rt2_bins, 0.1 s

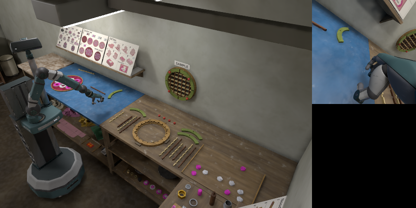R 290 494 101, 0 0 -100, 45 89 0, 30, tips 16 16 107, 16 78 108, 6 44 74. Base. Camera 1811 -606 1393, -48 65 -59, 81 59 -1

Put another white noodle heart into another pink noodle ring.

0 128 128 128 128 128 128 176 128 128 128 128 128 128 128 128 128 155 128 128
